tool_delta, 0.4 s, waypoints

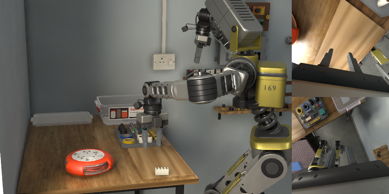R 240 272 1941, -17 99 0, 2 1 100, 30. L 27 525 1485, 0 100 0, 88 0 47, 46. Base. Camera 594, 0 23 97, 100 -1 0

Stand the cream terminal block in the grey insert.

R500500500500500500500 L377467512500499542509 B500500500
